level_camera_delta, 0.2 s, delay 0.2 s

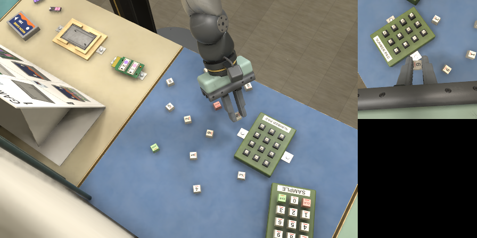R 55 743 349, 25 83 -49, -89 0 -45, 15. Base. Camera 822, -10 90 42, 99 11 0

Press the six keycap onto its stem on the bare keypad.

R528502455494452494485 B500500500
